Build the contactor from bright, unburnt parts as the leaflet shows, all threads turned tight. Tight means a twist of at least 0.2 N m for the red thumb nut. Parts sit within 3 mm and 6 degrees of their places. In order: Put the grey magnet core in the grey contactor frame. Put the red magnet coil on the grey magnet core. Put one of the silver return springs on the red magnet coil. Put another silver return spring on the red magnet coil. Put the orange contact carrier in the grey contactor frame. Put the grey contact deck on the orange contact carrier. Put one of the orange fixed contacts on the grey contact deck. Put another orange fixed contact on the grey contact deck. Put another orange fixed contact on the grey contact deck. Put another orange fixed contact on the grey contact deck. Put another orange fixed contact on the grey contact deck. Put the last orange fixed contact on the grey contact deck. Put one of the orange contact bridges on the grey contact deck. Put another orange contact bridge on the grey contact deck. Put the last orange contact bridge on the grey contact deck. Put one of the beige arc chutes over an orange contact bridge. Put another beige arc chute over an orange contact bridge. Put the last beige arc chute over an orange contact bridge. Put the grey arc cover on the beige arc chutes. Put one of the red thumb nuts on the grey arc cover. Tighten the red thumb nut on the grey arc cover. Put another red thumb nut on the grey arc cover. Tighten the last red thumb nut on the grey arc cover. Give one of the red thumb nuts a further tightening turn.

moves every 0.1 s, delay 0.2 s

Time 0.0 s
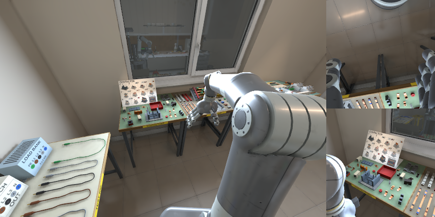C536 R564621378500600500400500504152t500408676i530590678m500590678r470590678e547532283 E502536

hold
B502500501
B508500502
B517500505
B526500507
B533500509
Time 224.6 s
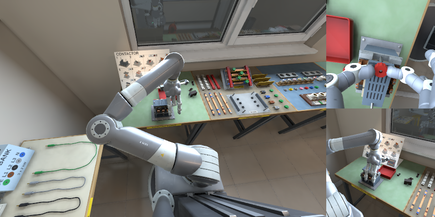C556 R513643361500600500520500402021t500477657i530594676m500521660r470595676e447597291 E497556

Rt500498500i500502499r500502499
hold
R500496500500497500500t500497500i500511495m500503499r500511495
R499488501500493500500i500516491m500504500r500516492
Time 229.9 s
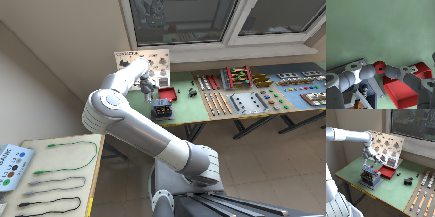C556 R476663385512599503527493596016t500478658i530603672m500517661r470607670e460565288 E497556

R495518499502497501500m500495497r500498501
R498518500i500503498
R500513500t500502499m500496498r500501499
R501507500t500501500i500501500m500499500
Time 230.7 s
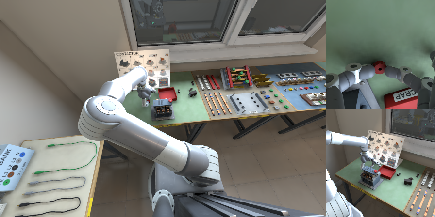C556 R471672384509599508521491597016t500478658i530601674m500517660r470602673e458568287 E497556

Rt500494500i500512493m500508500r500510493
Rt500497500i500516490m500506500r500511492
Ri500516489m500503500r500512492
Ri500514489r500514490
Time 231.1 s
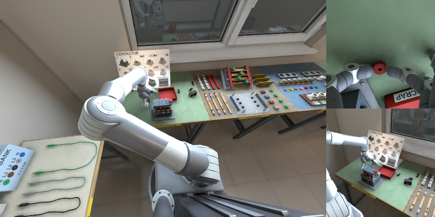C556 R471672384509599507521491597028t500472658i530605671m500524660r470607671e458568287 E497556

Rt500498500i500510492m500503500r500511491
R500499500
R500498500500500501500t500498500i500504497r500504496
R500497500498497503500
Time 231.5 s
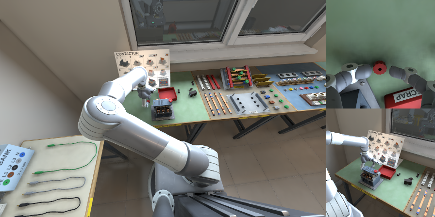C556 R471672384509599507521491597032t500471658i530622659m500527660r470622660e458568287 E497556

R500495500496494505500
R500494501495493505500
R500495501495494505500
R500496501
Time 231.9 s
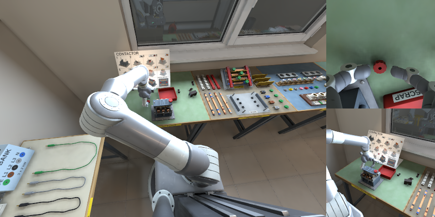C556 R471671384504600504516496599035t500470658i530625657m500529660r470624657e462563291 E497556

R500498500499499501500
hold
hold
hold
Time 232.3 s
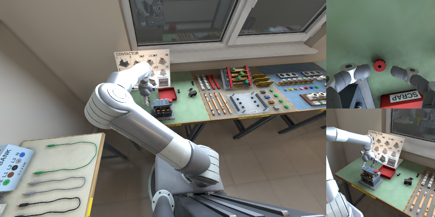C556 R471669384500600500511500599035t500470658i530625657m500529660r470624657e464562293 E497556

hold
R501502500
R501504500
R501506500
R501507500t500505500m500495499
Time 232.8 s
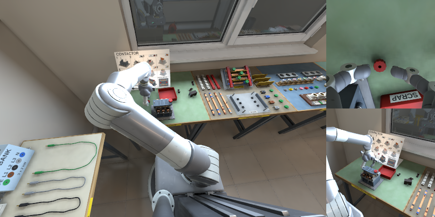C556 R471670384500600500511500599035t500470658i530625657m500529660r470624657e464562293 E497556

R501509500t500506500m500488499
R500510500m500489500
R500507500m500495500
Rt500502500
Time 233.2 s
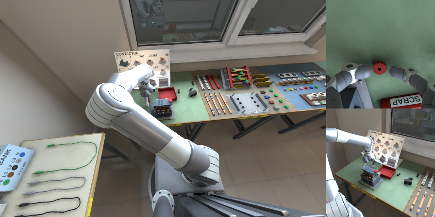C556 R471674384500600500511500599025t500474658i530625657m500522660r470624657e463564294 E497556

Rt500499499i500498501m500497498r500499501
Rt500502498i500495504m500492496r500495504
Rt500504497i500493506m500488494r500493506
Ri500492506m500490496r500492506
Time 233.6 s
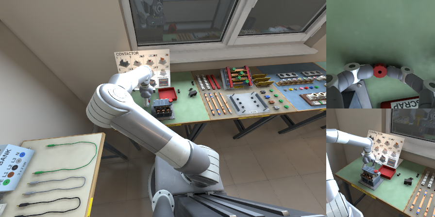C556 R471675384500600500511500599021t500475658i530623658m500519660r470624657e463564295 E497556

R500499500t500507497i500492506m500490496r500492506
R500498500i500492506r500492506
R500496499t500507498i500492505m500490496r500492505
R500494499i500492505m500489496r500492505e500499499
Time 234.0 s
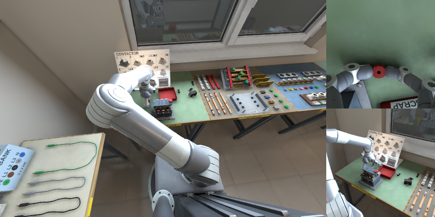C556 R471674384500600501511499599018t500475657i530616664m500516659r470616663e463564294 E497556

R500489500i500492505m500489495r500492505e501497498
R500477501499498500500i500492505r500492504e507490496
R501466500499494500500i500492505r500493504e512482494
R501463500500481500500i500492504r500493504e518476495
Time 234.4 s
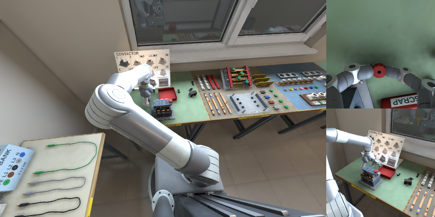C556 R471670384500600500511500599018t500476657i530607670m500517660r470607670e465561293 E497556

R500467500500466500500i500492504e524473498
R500470500499458500500i500494503r500495503e528473501
R500471500499455500500i500496502r500495503e529474502
R500471500500454500500e529477501
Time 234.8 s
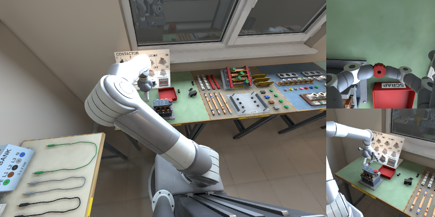C556 R471655384500600500473500596018t500476657i530597675m500517660r470599674e475549291 E497556

R500471500500453500500e528479501
R501471499500453500500e527482501
R502472499500454500500e526484500
R502472496500454500500e526484499
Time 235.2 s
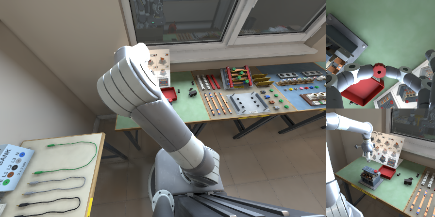C556 R471642384500600500416500555018t500476657i530595676m500517660r470595676e488540291 E497556

R504474492499453500500e526484496
R508478487500453500500e528484492
R511484482500454500500e530484488
R513493477500454499500e529486487
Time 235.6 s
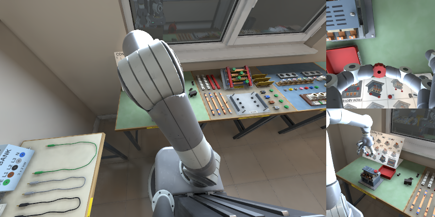C556 R473630381499600500401499485018t500476657i530595676m500517660r470595676e500532289 E497556

R514502476500454499500e527488487
R514507476499455500500
R515510476499459500500
R517515473500472500500
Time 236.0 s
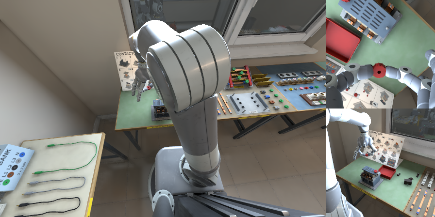C556 R479628371500600500436500423018t500476657i530595676m500517660r470595676e513526283 E497556

R516519470500486500500
R511521479500495499500
R506520491
R501512498499500500500
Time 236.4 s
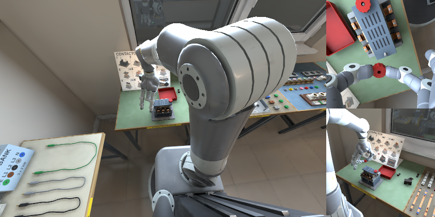C556 R485635359500600500468500405018t500476657i530595676m500517660r470595676e522523278 E497556

R500503499
hold
R500500500
hold
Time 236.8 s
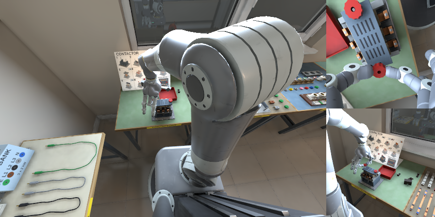C556 R486639358500600500468500405018t500476657i530595676m500517660r470595676e521523278 E497556

R500501500500501499500
R499502499
R499503499
R500504500
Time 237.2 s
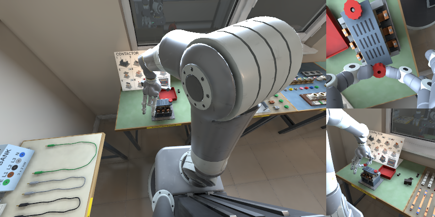C556 R486640358501600500467500405018t500476657i530595676m500517660r470595676e521524279 E497556

R500504500
R500504500
R500505500
R500505500
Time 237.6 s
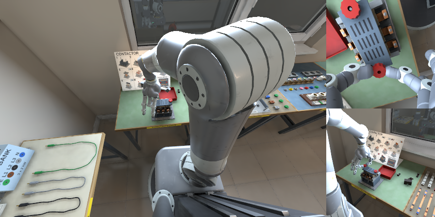C556 R486642358501600500467500405018t500476657i530595676m500517660r470595676e520524279 E497556

hold
R500500500
hold
hold
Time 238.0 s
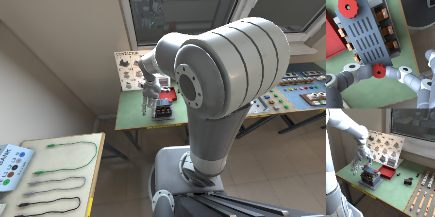C556 R486643358501600500467500405017t500476657i530595676m500517659r470595676e519524279 E497556

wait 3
R501500501500521500500
R500501501499542500500t500505499m500491496
R500501501499548500500t500504499
R501501501500549499500m500492497
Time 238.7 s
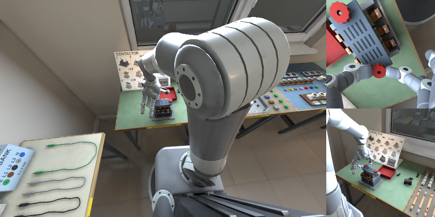C556 R486643358500600499440500420018t500476657i530595676m500517659r470595676e519524280 E497556

R501501501500550499500
R501501501500551500500t500503499m500493497e493501498
R501501501500552500500
R501501500500551500500
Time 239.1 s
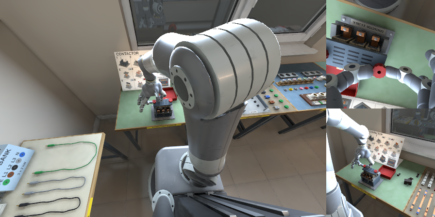C556 R485643358500600499401500485018t500476657i530595676m500517660r470595676e516525279 E497556

R502501500500551500500
R502501500500552500500e493501496
R502501500500551500500
R502501499500551500500
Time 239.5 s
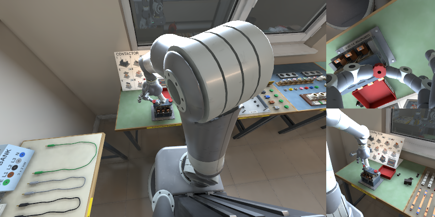C556 R486643359499600499420500561018t500475657i530595676m500517660r470595676e514525278 E497556

R502501499500551500500e492502495
R501501499500551500500
R501501499500552500500
R502501499500553500500e486503492
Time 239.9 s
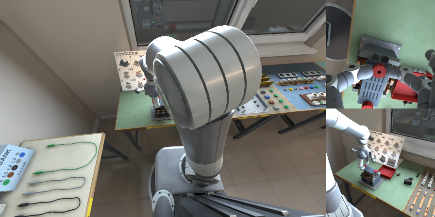C556 R486643359499600500487500599018t500475657i530595676m500517660r470595676e511526276 E497556

R501501498500551500500m500494497
R500501498500540500500t500501500m500498500
R500501499500522500500t500499500m500501500
R500500499500488500500t500497500m500502500e502499501
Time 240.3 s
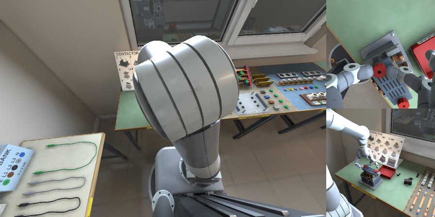C556 R487643359499600501557500582019t500475657i530595676m500518660r470595676e505527273 E497556

R499499499500460500500t500496500m500503500
R499499500500449500500t500497500
R499499500500447500500t500499500
R499499500500447500500t500501500
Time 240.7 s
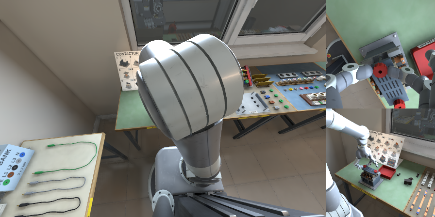C556 R486643359499600500517500599026t500472657i530595676m500521660r470595676e509526275 E497556

R500499500500448500500
R500500500500449500500e506500503
R499500500500450500500t500501500
R499500499500451500500m500499499
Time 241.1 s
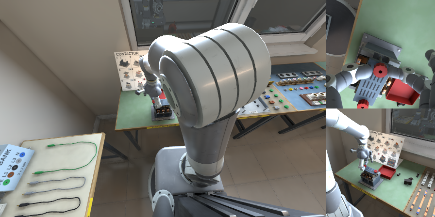C556 R486642359499600500440500580025t500473657i530595676m500522660r470595676e514525277 E497556

R501500500500451500500i500509496m500501500r500509496
R501500500500450500500t500501500i500519490m500502500r500517491
R500500499500450500500i500517490r500517490
R500500499500451500500i500511493r500512492e502499500
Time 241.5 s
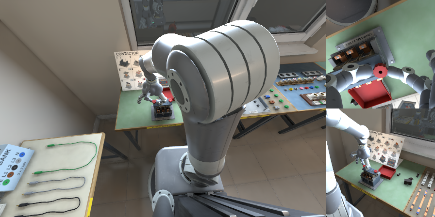C556 R486642358500600499401500515025t500474657i530603673m500522660r470603673e517524278 E497556

R500500500500451500500i500509493r500511492
R500500500500451500500i500510492r500510492
R501500500500451500500i500510491m500499500r500510492
R501500500500450500500t500505501i500507494m500495500
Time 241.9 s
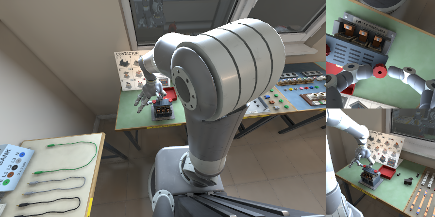C556 R486642358500600499418500442026t500474657i530618663m500523660r470618663e519524279 E497556

R500500500500450500500
R500500500500473500500
R500500500500514500500t500502499i500499501m500496498r500499500
R499500500500541500500t500507496i500494505m500487493r500496504e494500498
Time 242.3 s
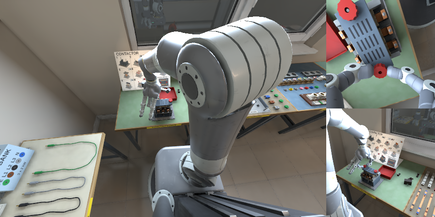C556 R486642358501600500468500405021t500477659i530625657m500521661r470625657e520524280 E497556

R499500500500548500500t500511493i500493506m500480489r500493506
R500500500500548500500t500510494i500492506m500483490r500492506
R500499500500549500500t500510495i500492506m500484492r500492506
R500499500500550500500t500508496i500492506m500486494r500492506
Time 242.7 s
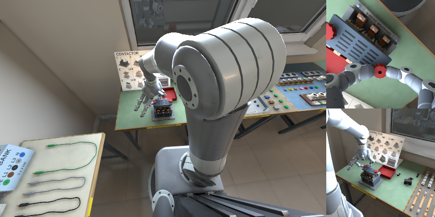C556 R486643358500600499416500446017t500478657i530618662m500518659r470618662e518524279 E497556

R500499500500551500500i500492505m500488494r500492505e495501497
R500499500500551500500t500507497i500492505m500489495r500492505
R500499500500550500500t500506497i500492505m500490495r500492505
R501500500500550500500t500505497i500492505m500491496r500492505
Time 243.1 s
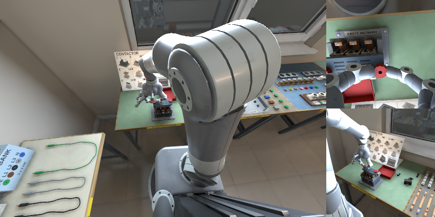C556 R486642358500600499402500521017t500478658i530608669m500519660r470608669e516524278 E497556

R501500500500550500500i500492505m500492497r500492505e492501496
R501500500500550500500t500504498i500492504r500493504
R501500500500550500500i500494503m500492497
R501500500500550500500m500493497r500498501
